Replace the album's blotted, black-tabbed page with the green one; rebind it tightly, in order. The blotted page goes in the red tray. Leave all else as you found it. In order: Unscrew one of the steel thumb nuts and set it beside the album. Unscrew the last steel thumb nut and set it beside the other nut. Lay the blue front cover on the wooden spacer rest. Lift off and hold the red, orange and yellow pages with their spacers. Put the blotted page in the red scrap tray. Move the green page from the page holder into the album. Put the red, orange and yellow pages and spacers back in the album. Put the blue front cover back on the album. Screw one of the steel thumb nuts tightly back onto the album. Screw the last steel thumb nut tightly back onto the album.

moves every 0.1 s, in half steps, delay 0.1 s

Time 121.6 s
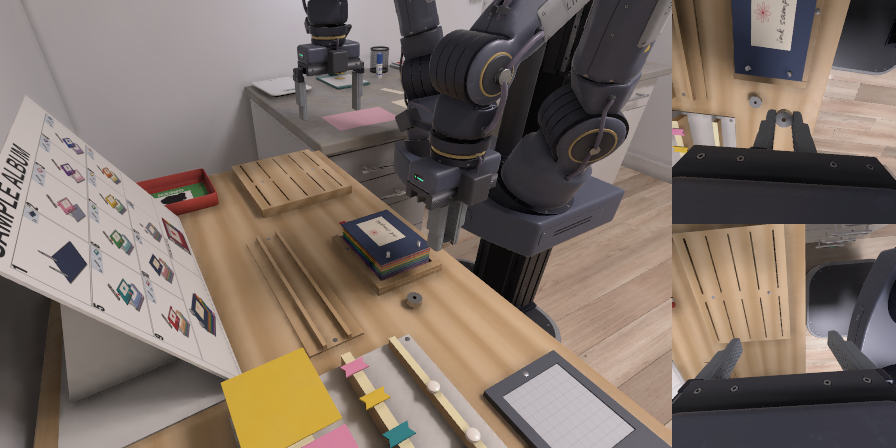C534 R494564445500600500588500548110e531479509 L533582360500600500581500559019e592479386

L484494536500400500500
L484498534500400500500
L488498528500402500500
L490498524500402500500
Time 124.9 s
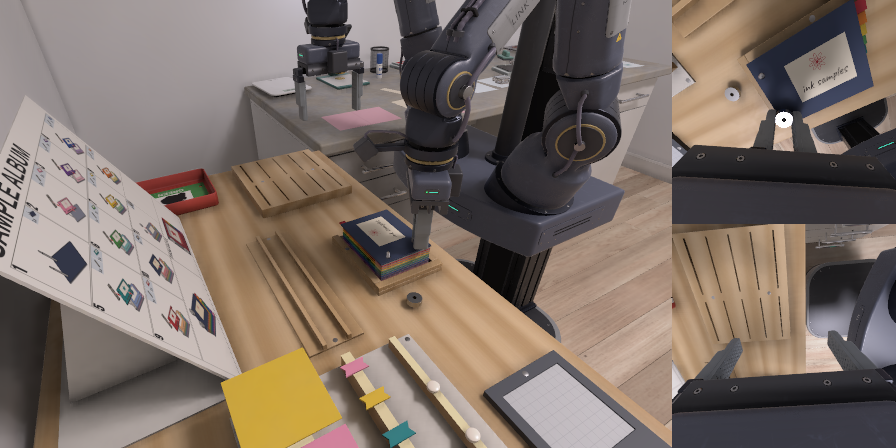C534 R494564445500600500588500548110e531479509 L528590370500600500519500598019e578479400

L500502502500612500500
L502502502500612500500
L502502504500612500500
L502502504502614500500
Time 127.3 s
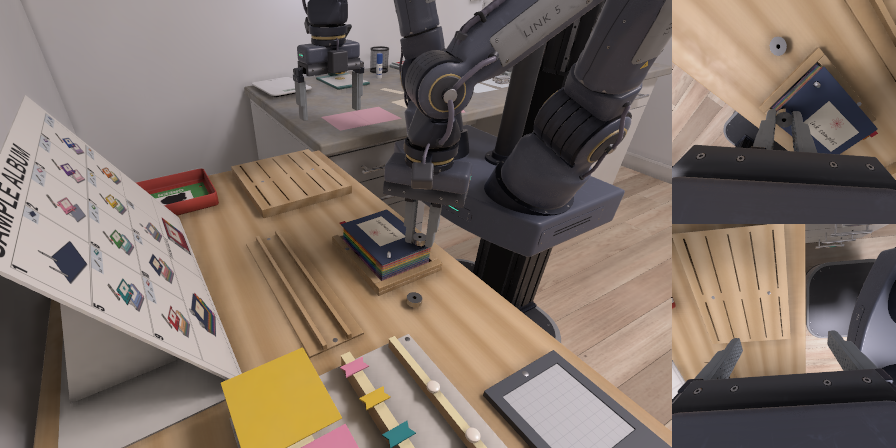C534 R494564445500600500588500548110e531479509 L529590370500600500412500548019e590484374

L500502500500608502513
L500502500500566502500
L500502500500526500500
hold
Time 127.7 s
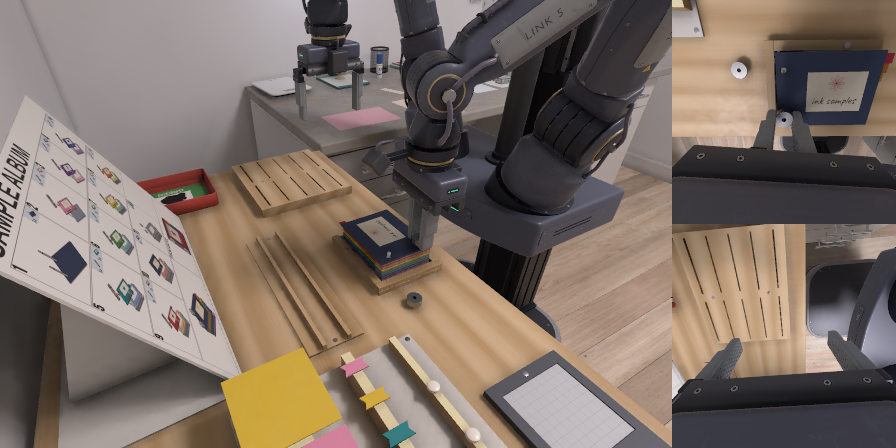C534 R494564445500600500588500548110e531479509 L529590370500600500464500593019e591485371

hold
hold
hold
hold
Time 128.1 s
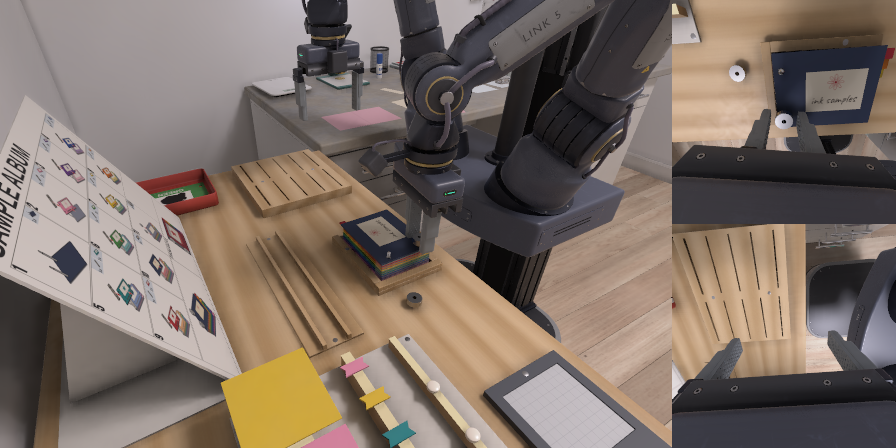C534 R494564445500600500588500548110e531479509 L528591370501600500466500594032e591485371

L502500502500454500500
L502500502500406500500
L500498502498388500500
L500498500498390500500
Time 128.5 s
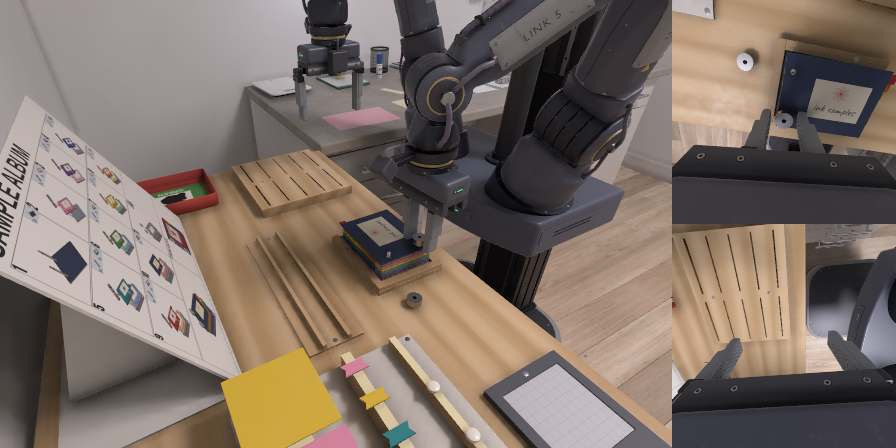C534 R494564445500600500588500548110e531479509 L528591370501600501436500577032e591485372

L500498500500388500500
L502498500500390500500
L502498500500388500500
L502498502500386500500
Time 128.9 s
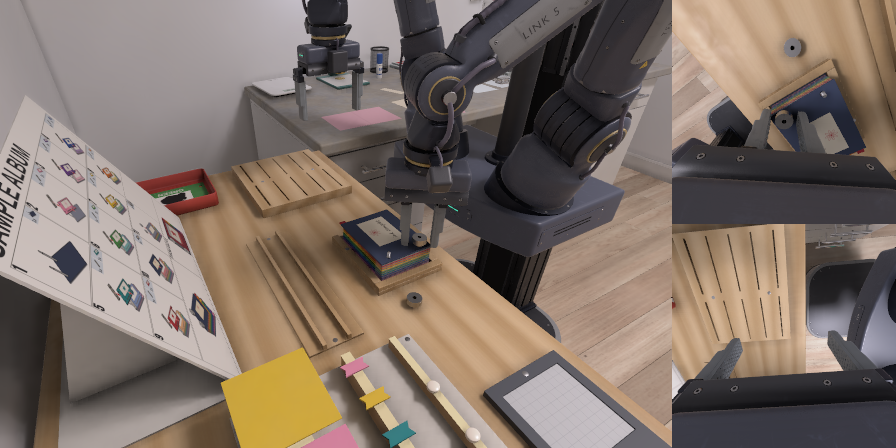C534 R494564445500600500588500548110e531479509 L528591370500600501400500506032e590484375

L502498502500386500500
L502498502500388500500
L500498500500390500500
L500500500500386500500e488492520
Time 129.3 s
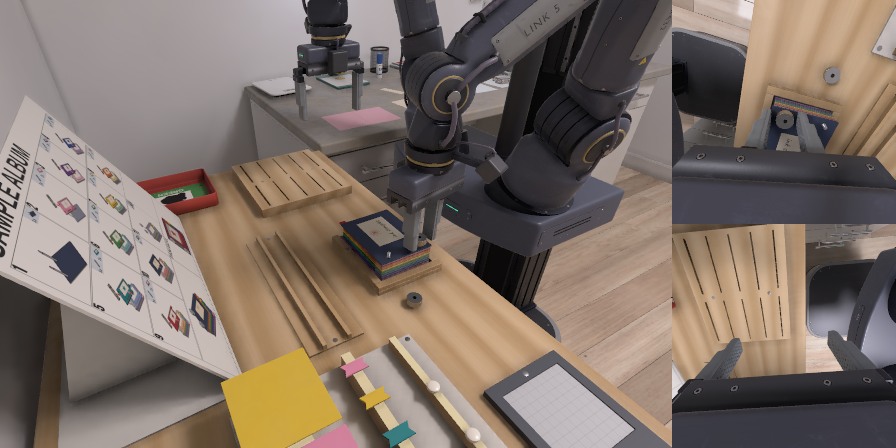C534 R494564445500600500588500548110e531479509 L528591370500600501429500430032e589483377

L500500502500388500500
L502498502500386500500
L502498500500388500500
L502498502500386500500
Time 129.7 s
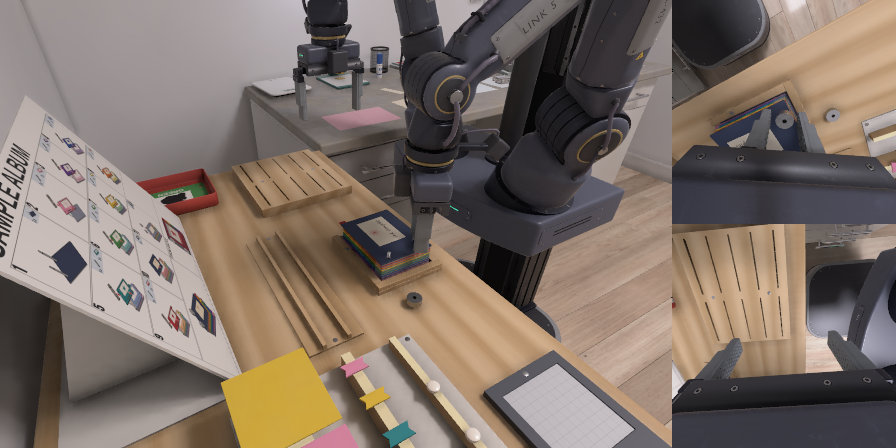C534 R494564445500600500588500548110e531479509 L528591370499600500505500400032e587481381

L502500502500386498500
L502500502500388500500
L500498500500390500500
L502498500500388500500
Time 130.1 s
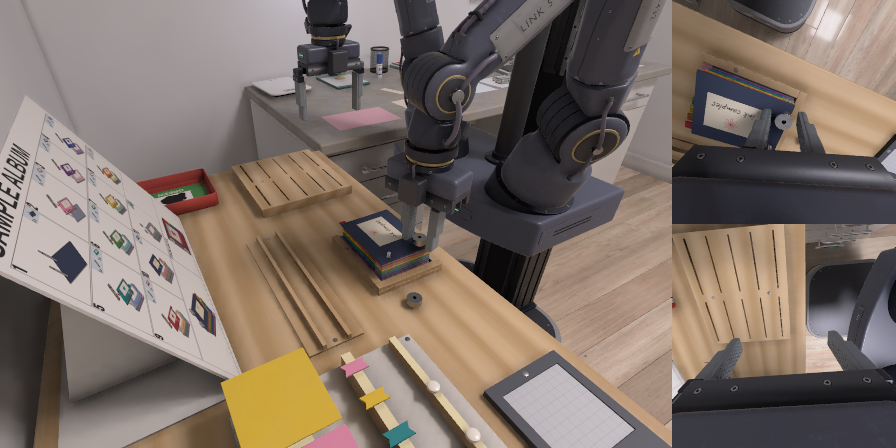C534 R494564445500600500588500548110e531479509 L528591370500600500577500437032e586480385

L502498500500388500500
L502498502500388500500
L500498502500386500500
L500500500500390500500
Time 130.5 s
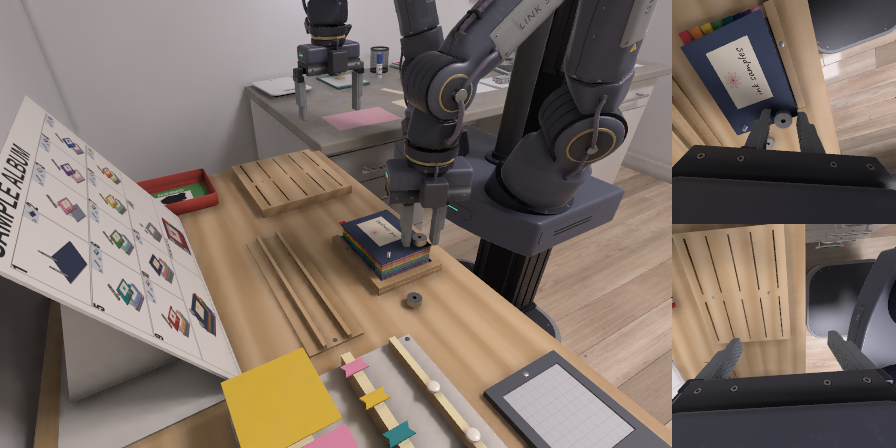C534 R494564445500600500588500548110e531479509 L528590370500600500599500516032e584479389

L502500500500390500500
L502498502500390500500
L502498502498386500500
L500498500498386500500
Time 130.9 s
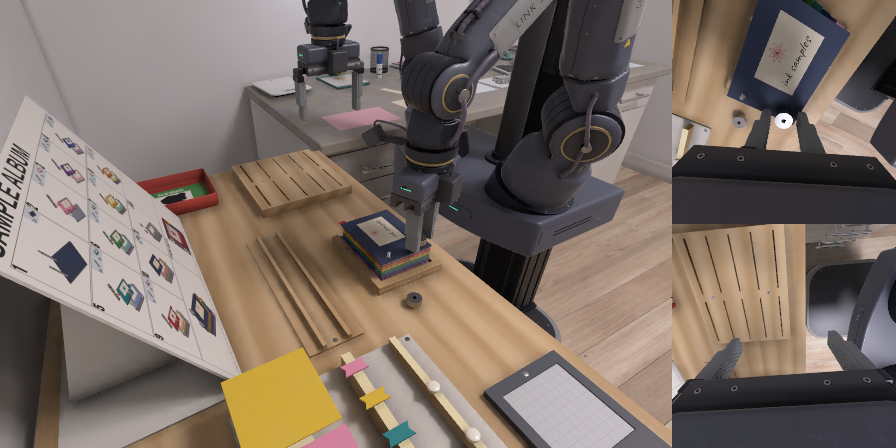C534 R494564445500600500588500548110e531479509 L528590370500600500555500583032e581479394

L502500500500386500500
L502500500500394500500e467504556
L502498502500434500500
hold
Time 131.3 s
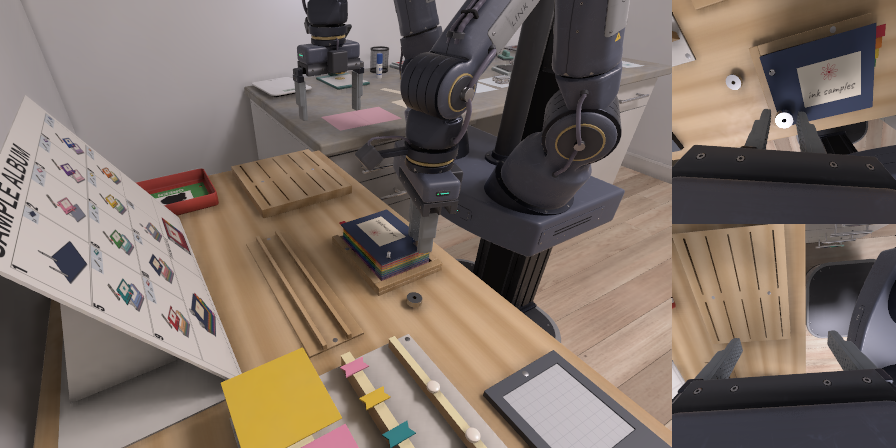C534 R494564445500600500588500548110e531479509 L529591370501600500476500597032e575479404

hold
L502500500500502500478
hold
hold
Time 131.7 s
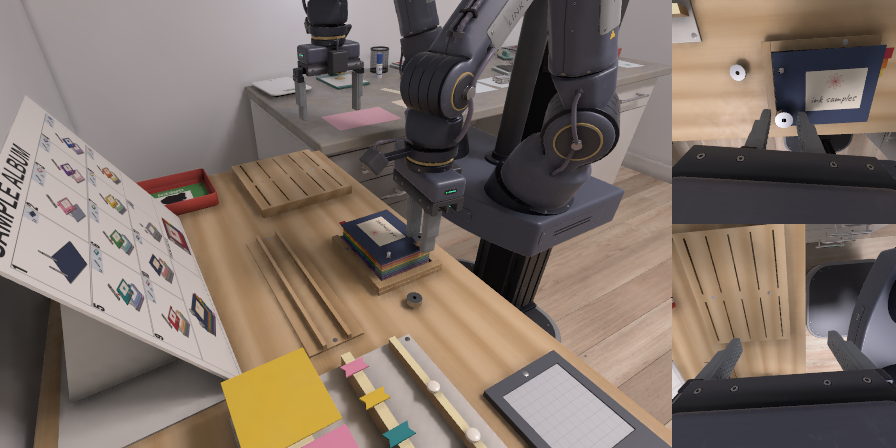C534 R494564445500600500588500548110e531479509 L528590370501600500466500594032e574479406

hold
hold
hold
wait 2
L500498502500546500500
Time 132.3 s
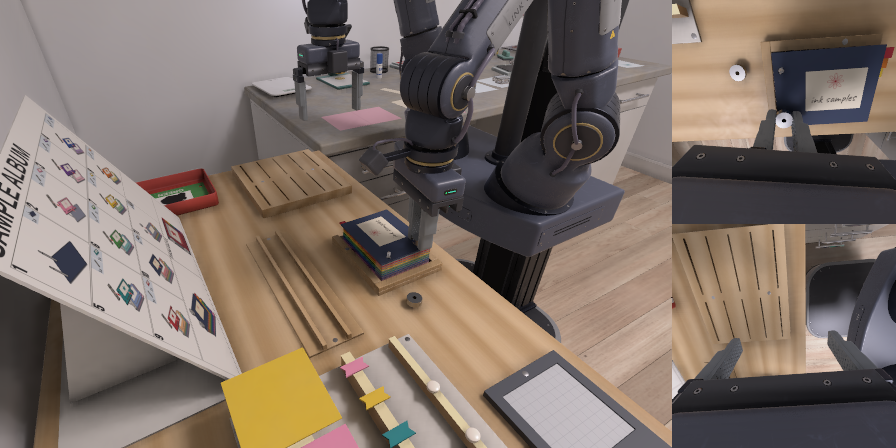C534 R494564445500600500588500548110e531479509 L528590370501600500467500594019e574479406

L500498502500592500500
L502500500500612502500
L502500500500610502500
L502498502500612500500
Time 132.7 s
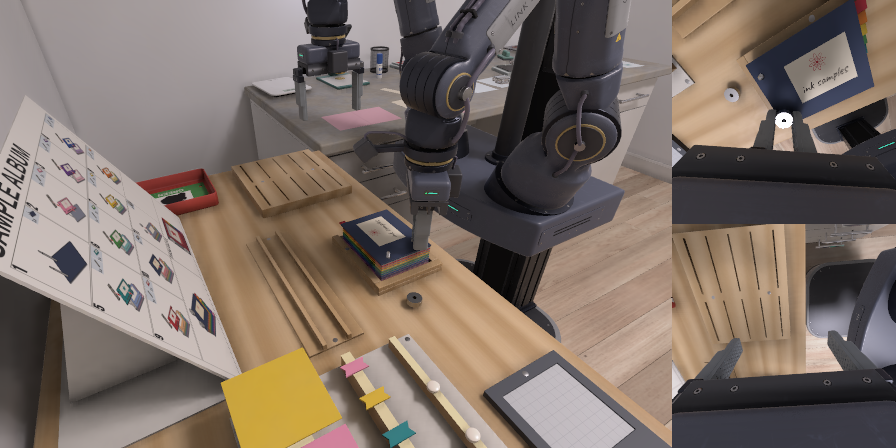C534 R494564445500600500588500548110e531479509 L528590370500600500520500598019e578479400

L502498502500610500500
L500498502500610500500
L500498502502612500500
L500498502502610500500
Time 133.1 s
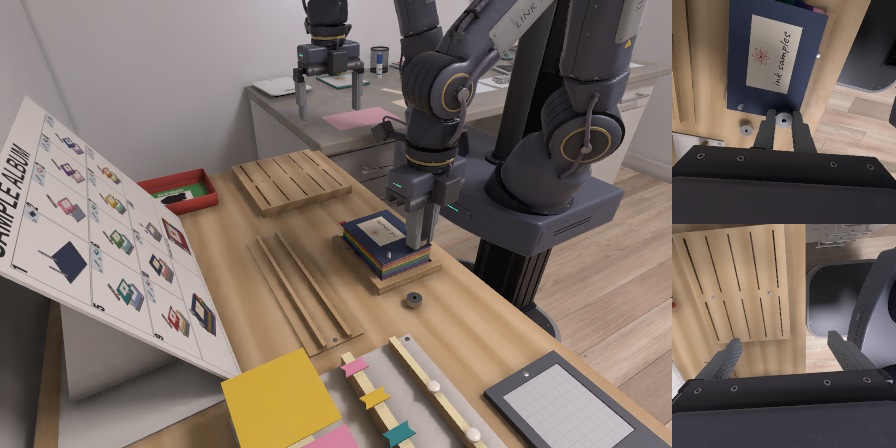C534 R494564445500600500588500548110e531479509 L528590370500600499586500550019e582479393

L500498502500610500500
L502498502500610500500
L502498502502610500500
L502500502502612500500
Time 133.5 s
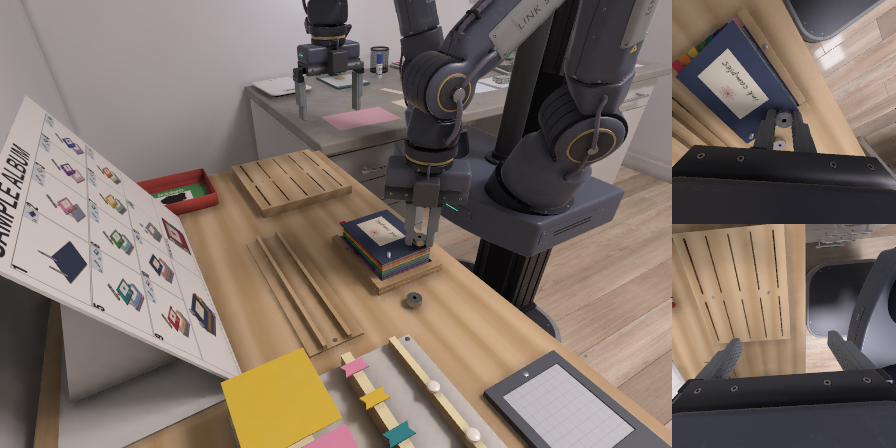C534 R494564445500600500588500548110e531479509 L528590370500600499595500470019e585480387

L502498502500612500500
L502498502500614500500
L502498502500614500500
L502498502500612500500
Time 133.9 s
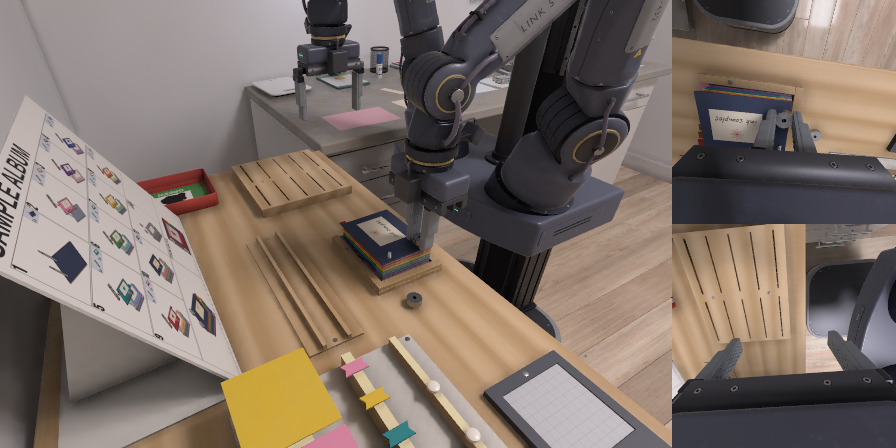C534 R494564445500600500588500548110e531479509 L528591370500600500541500409019e587481383

L502498500500612500500
L502498500500610500500
L502498500500610500500
L500498502500610500500
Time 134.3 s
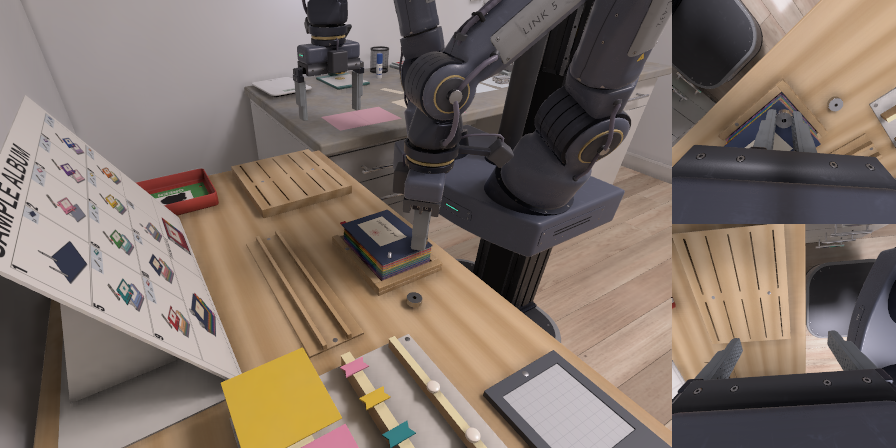C534 R494564445500600500588500548110e531479509 L528591370500600500460500408019e588482379

L500498502500614500500
L500498502500612500500
L502498500500612500500
L502498500500614500500
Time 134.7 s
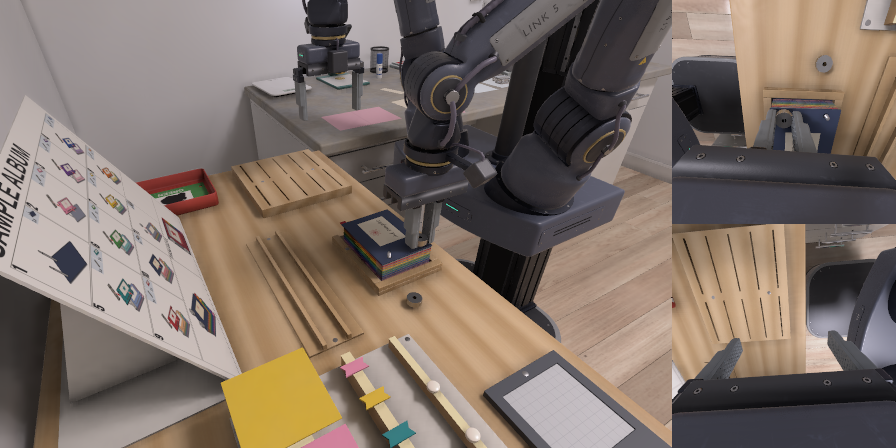C534 R494564445500600500588500548110e531479509 L528591370500600500405500468019e589483377

L502498500500612500500
L502500502500612500500
L500498502500610500500
L500498502500610500500e500502494
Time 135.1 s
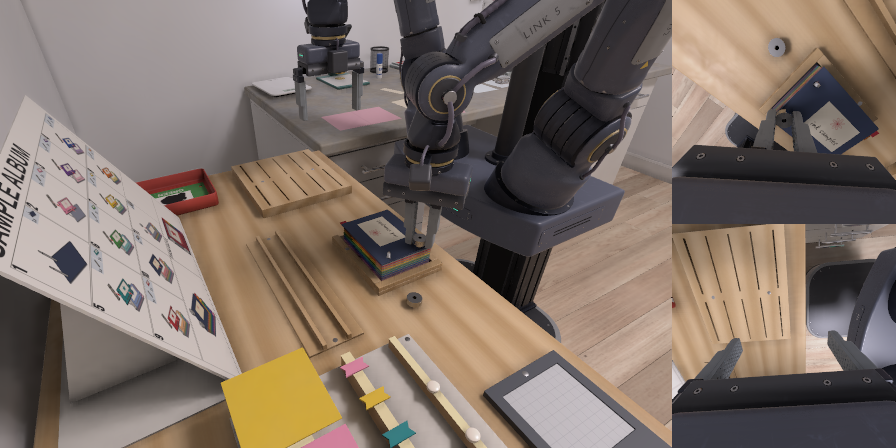C534 R494564445500600500588500548110e531479509 L528591370500600500413500550019e590484374

L500500502500604500513
L502498502500566500500
hold
hold
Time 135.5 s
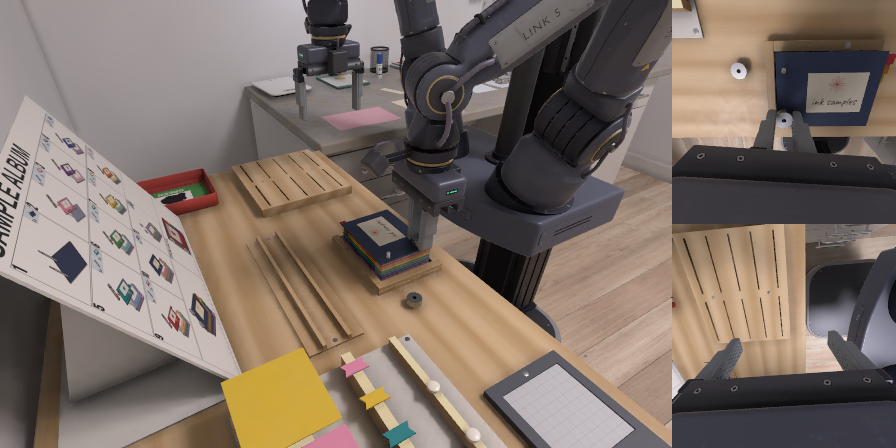C534 R494564445500600500588500548110e531479509 L528591370501600500465500594019e591485372

hold
hold
hold
hold
L502500500500454500500
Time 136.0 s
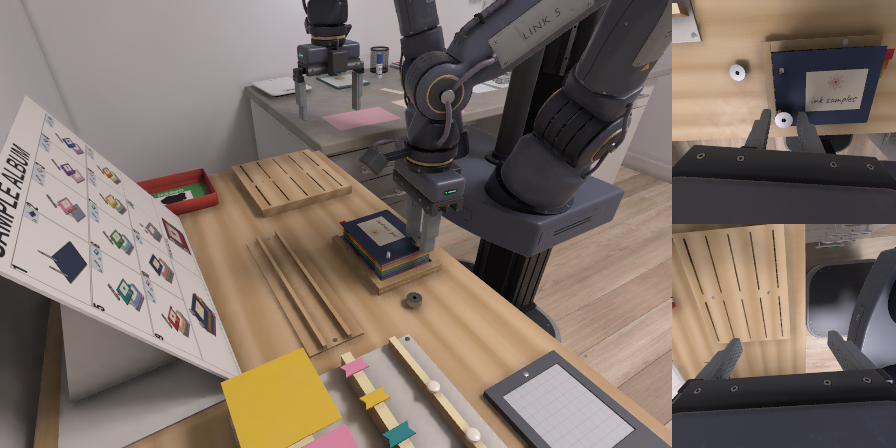C534 R494564445500600500588500548110e531479509 L528590370501600500466500594032e591485372

L502500500500408500500
L500498502500388500500
L500498502500390500500
L500498502498388500500
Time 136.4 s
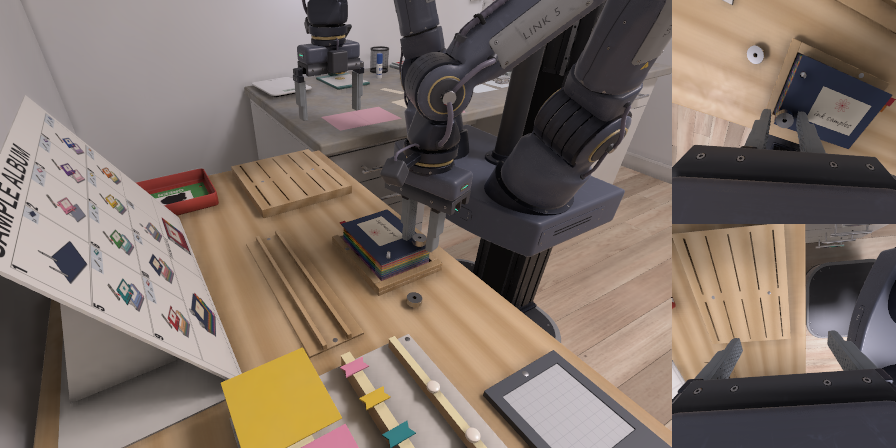C534 R494564445500600500588500548110e531479509 L528591370501600501422500563032e590484374

L502498502498388500500
L502498502500388500500
L502500500500388500500
L500500500500388500500
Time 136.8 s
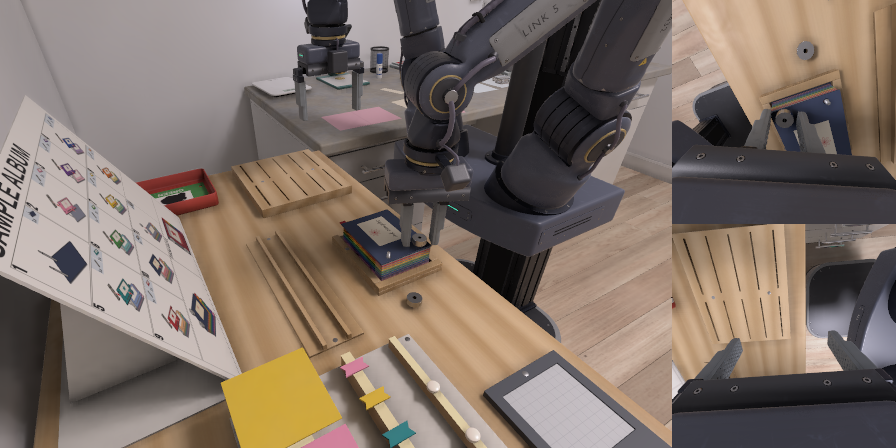C534 R494564445500600500588500548110e531479509 L528590370500600500401500485032e589483376

L500498502500386500500
L500498502500386500500
L502498500500390500500
L502500500500388500500
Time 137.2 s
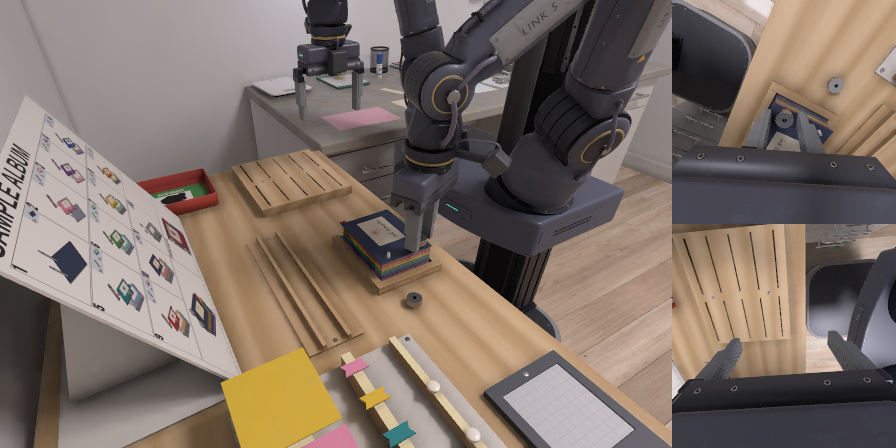C534 R494564445500600500588500548110e531479509 L528591370500600501446501416032e588482379

L502500502500386500500
L502498502500390500500
L502498502500388500500
L502498500500386500500e488494522
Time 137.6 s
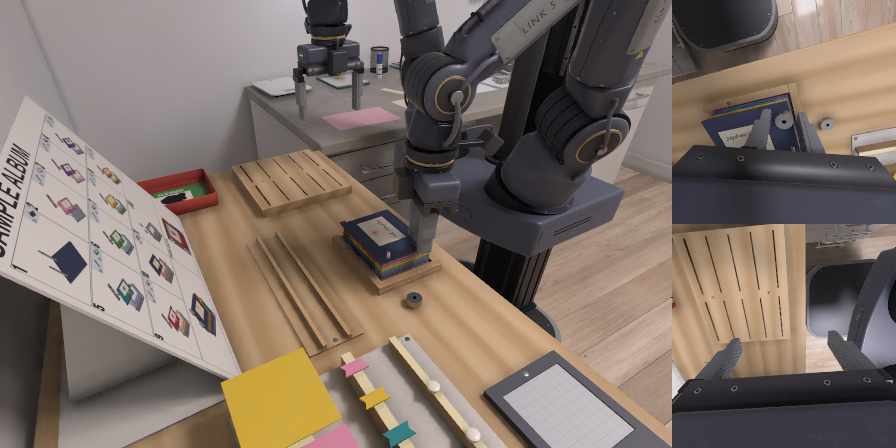C534 R494564445500600500588500548110e531479509 L528591370500600500525501403032e587481382

L500500500500386500500
L500500502500388500500
L502498502500388500500
L502498502500386500500
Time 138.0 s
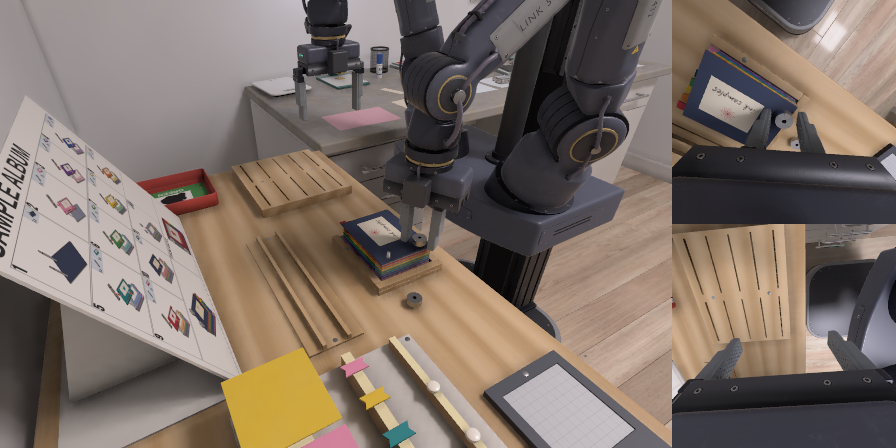C534 R494564445500600500588500548110e531478509 L528591370500600500589500454032e585480386

L502500500500388500500
L502500500500390500500
L500498500500388500500
L500498502500390500500
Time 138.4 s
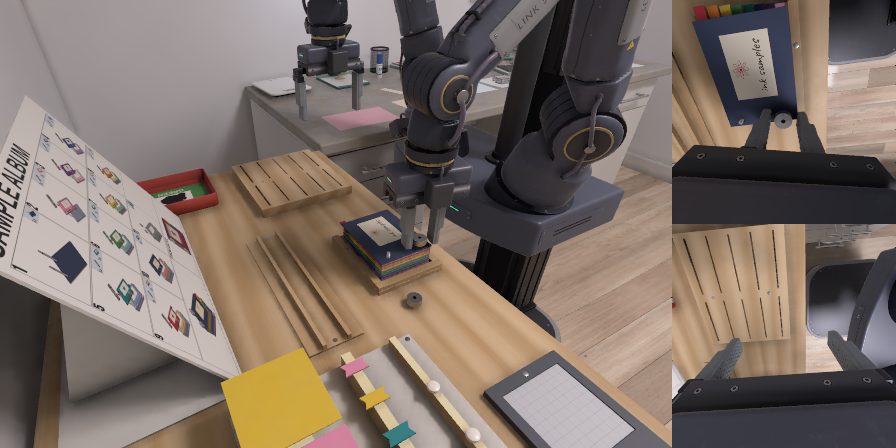C534 R494564445500600500588500548110e531478509 L528591370500600500593500537032e582479391

L502498502500390500500
L502498500500390500500
L502500500500386500500
L502500500498388500500
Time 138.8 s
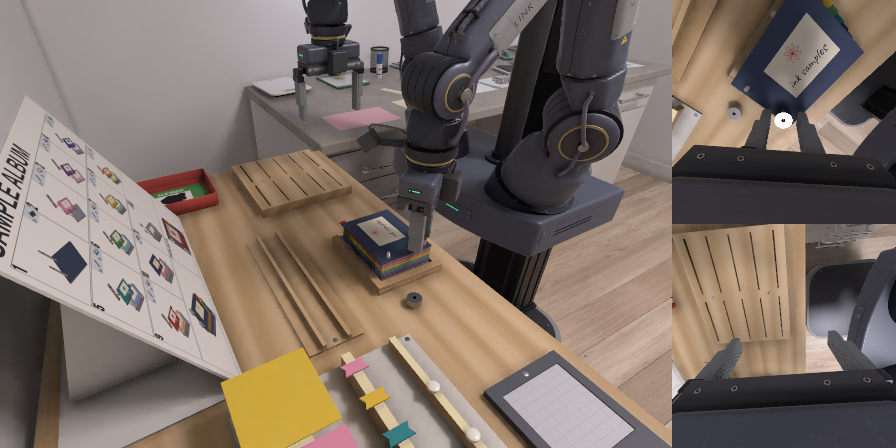C534 R494564445500600500588500548110e531478509 L528591370500600500536500593032e579479398

L502498502498398500500e465508560
L500498502500434500500
L500498502500478500500
hold
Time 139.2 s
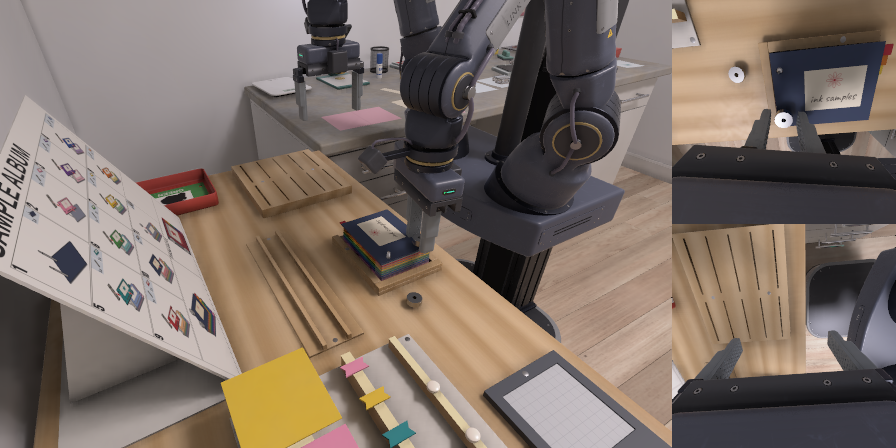C534 R494565445500600500588500548110e531479509 L528590370500600500468500595032e573480408

L502500500500500500478
hold
hold
hold
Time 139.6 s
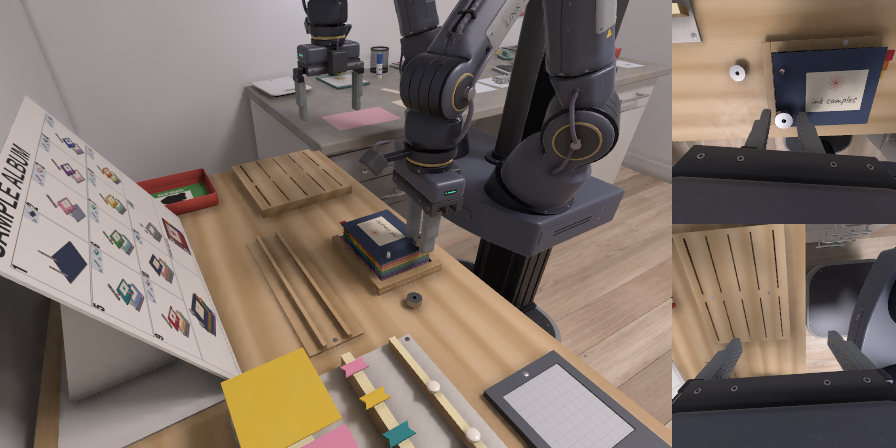C534 R494564445500600500588500548110e531479509 L528591370501600500466500594030e573480408

hold
hold
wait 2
L502498502500548500500
L502498502500594500500
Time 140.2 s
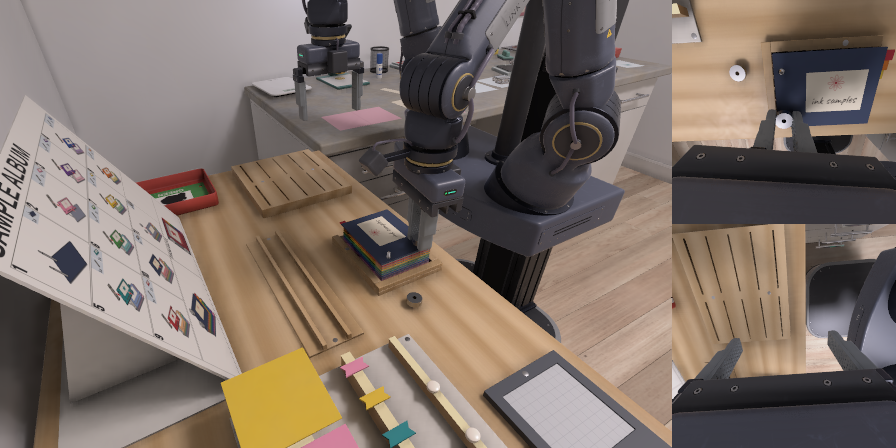C534 R494564445500600500588500548110e531479509 L528591370501600500470500595019e573480408

L502498500500610500500
L502498500500612500500
L502498500500610500500
L500498500500610500500
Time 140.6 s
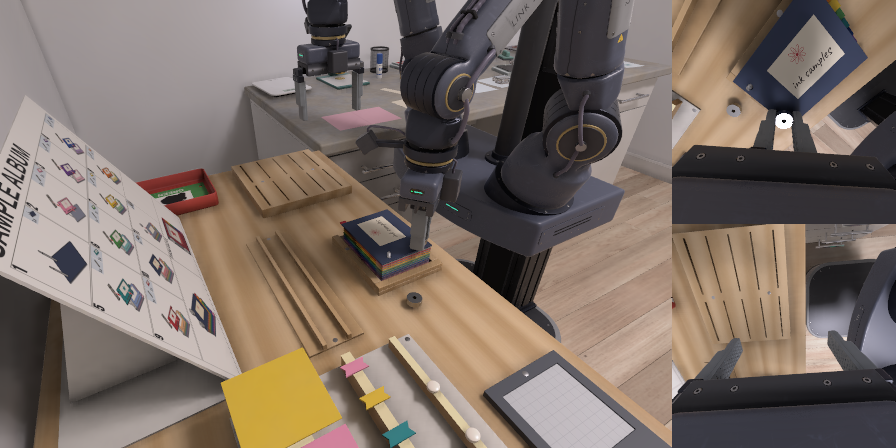C534 R494564445500600500588500548110e531479509 L528591370500600499550500587019e578479399

L500498502500610500500
L502498502500612500500
L502498502502612500500
L502498500502612500500
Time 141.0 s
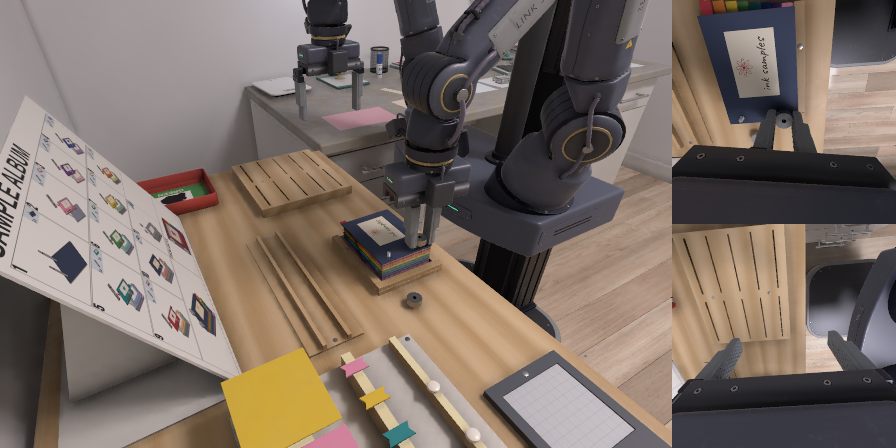C534 R494564445500600500588500548110e531479509 L528591370500600499598500522019e582479392

L500498500500612500500
L500498502500612500500
L502498502500612500500
L502498502500612500500
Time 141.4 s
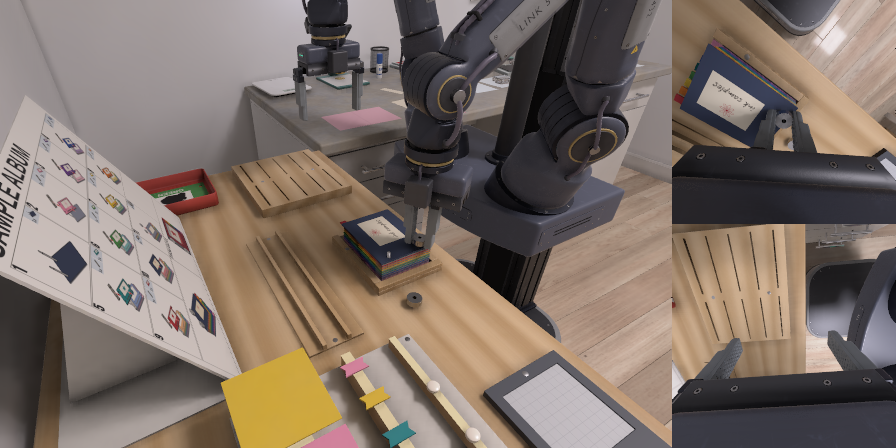C534 R494564445500600500588500548110e531479509 L528591370500600500581500442019e585480387

L502498502500612500500
L502498502500612500500
L502498500500612500500
L500498500500612500500
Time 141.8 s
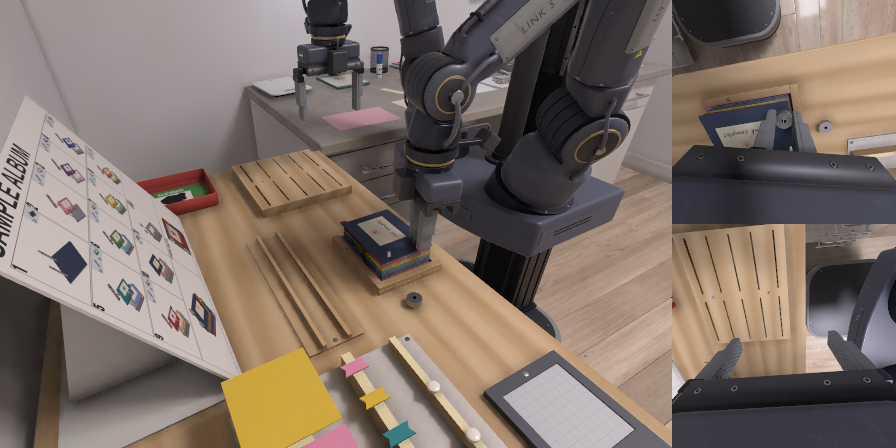C534 R494564445500600500588500548110e531479509 L528591370500600500512500401019e587481383

L500498500500614500500
L500498502500612500500
L502498502500610500500
L502498502500612500500
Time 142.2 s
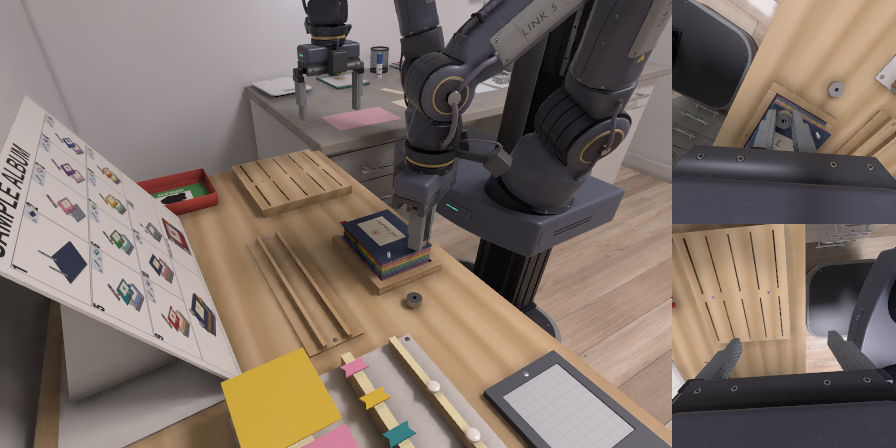C534 R494564445500600500588500548110e531479509 L528591370500600500434500425019e588482379

L502498502500612500500
L502498500500612500500
L500498500500610500500
L500498500500612500500e502502494
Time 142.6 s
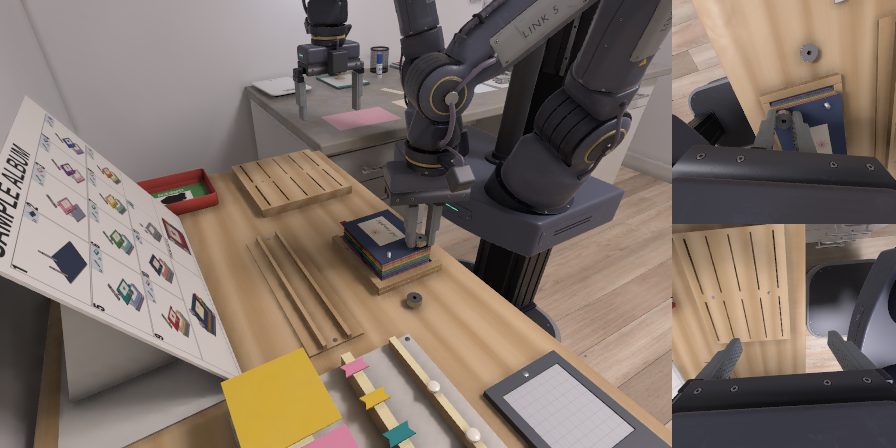C534 R494564445500600500588500548110e531479509 L528591370500600500400500499019e589483376

L502498502500612500500
L502498502500610500500
L502498502500612500500
L502498502500604500514
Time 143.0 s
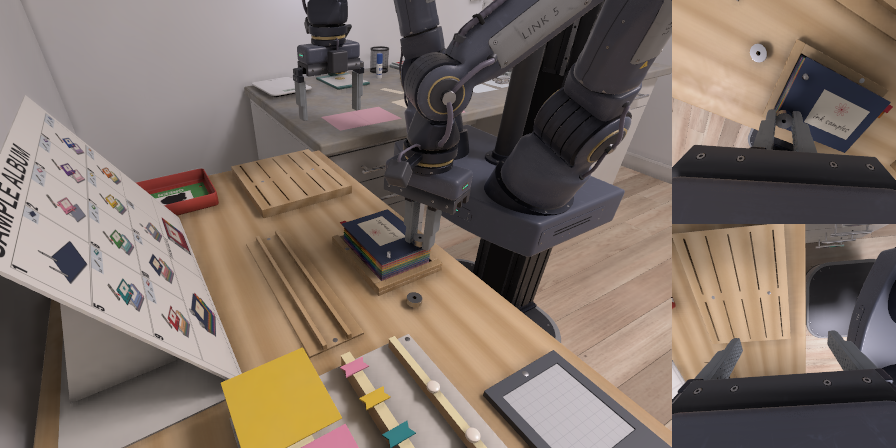C534 R494564445500600500588500548110e531479509 L528591370501600500432500573019e590484374

L502498502500566500500
L500498500500522500500
hold
hold
